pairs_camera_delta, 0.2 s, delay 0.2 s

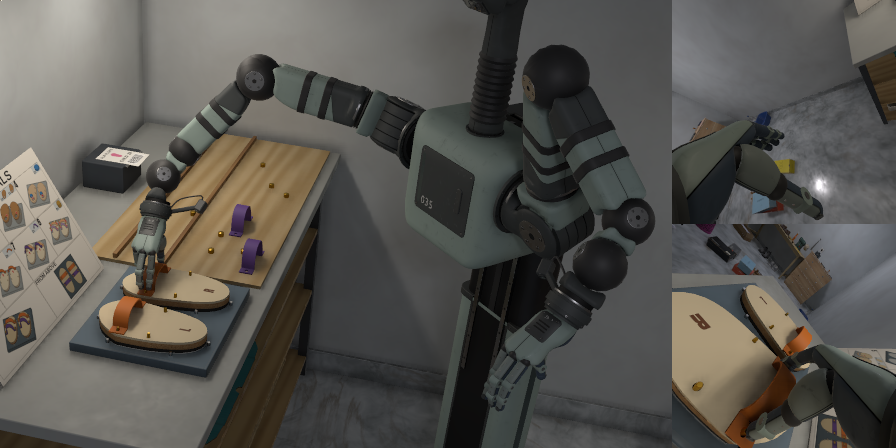R -375 103 1808, -8 89 46, -19 43 -88, 78, tips 12 -9 104, 20 80 107, 5 84 105, -8 36 46. L 249 221 1221, -9 87 49, 83 -21 52, 81, tips 13 10 103, 18 -89 104, 3 -90 105, -11 -90 102. Base. Camera 1051, 9 -87 -48

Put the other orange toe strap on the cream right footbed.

R: position x=+0 y=+0 z=+0 rotation rx=-0.1 ry=+0.0 rz=+0.0 grip=-3 thumb thumb_x=+1 thumb_y=+4 thumb_z=+0 index index_x=+0 index_y=+2 index_z=+0 middle middle_x=+0 middle_y=+0 middle_z=+0 ring ring_x=+0 ring_y=+0 ring_z=+0 | L: position x=+0 y=+0 z=+0 rotation rx=+0.0 ry=+0.0 rz=+0.0 | base forward=+0 left=+0 turn_left=+0.0
